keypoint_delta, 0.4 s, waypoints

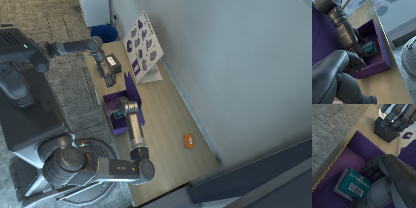R -62 1034 548, 0 100 0, -38 0 93, 64, tips 15 7 125, 21 86 126, 4 86 125, -13 87 121, -28 87 109. L -167 947 688, 0 100 0, -60 0 80, 67, tips 15 -6 124, 21 -88 125, 4 -88 126, -12 -89 122, -27 -89 109. Base. Camera 1862, 12 86 50, 99 -14 0

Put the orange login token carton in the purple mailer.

R500414500501499495498499504t500500500i500500500m500500500r500499500l500501500 L500500500503500496498500503t501500500i500500500m500500500r500500500l500498500
